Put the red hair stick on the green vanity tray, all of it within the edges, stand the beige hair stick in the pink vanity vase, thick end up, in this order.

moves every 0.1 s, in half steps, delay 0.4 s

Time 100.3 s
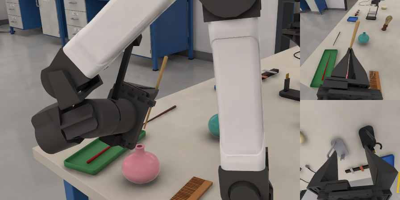C520 R618574512501600497414499448075 L498558419538532587585525454004

L489494488500484486500
hold
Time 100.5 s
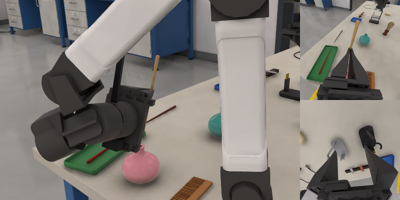C520 R618574512501600497414499448075 L496558417532531589591515462004

hold
hold
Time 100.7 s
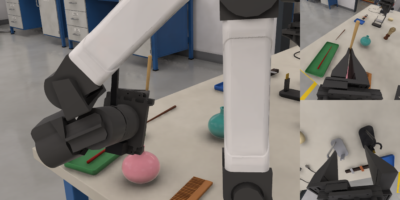C520 R618574512501600497414499448075 L493557414526531591595506471004

L493504497501496497500
L488512496500494493500
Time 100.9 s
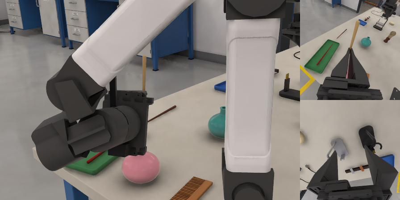C520 R618574512501600497414499448075 L493557413524531592597503474004

L488516496500494493500
L491520497500494493500
L493518497
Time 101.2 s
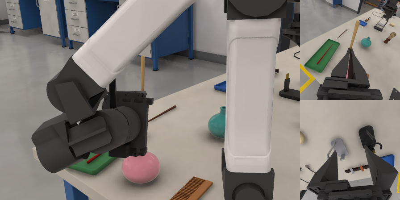C520 R618574512501600497414499448075 L492557413523531592597502475004

L494516499502496496500
hold
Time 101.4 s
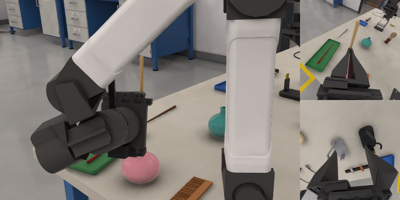C520 R618574512501600497414499448075 L491558413522531592597502476004

L497506499
hold
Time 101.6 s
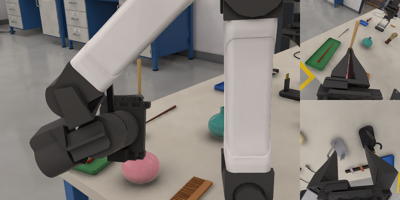C520 R618574512501600497414499448075 L491560413522531593597500477004

hold
L499506498502498499500
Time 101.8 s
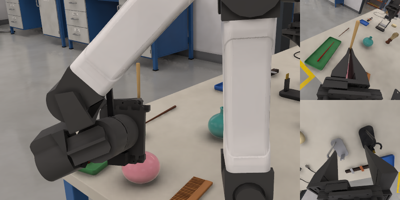C520 R618574512501600497414499448075 L490561413521531593597500478004

L499510498503498501500
L499516498501500502500
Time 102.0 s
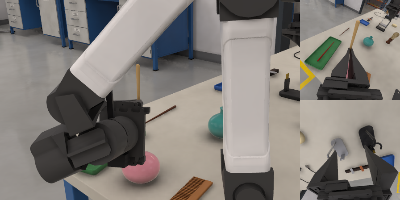C520 R618574512501600497414499448075 L490561413521531593598500478004

L498522497
L499532496500500500500
L501542494
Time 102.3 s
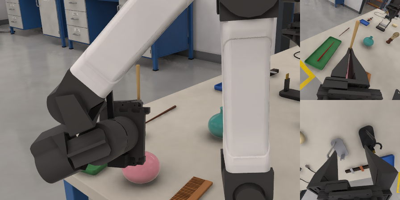C520 R618574512501600497414499448075 L490562412521531593598500478004

L501546494
L500550493
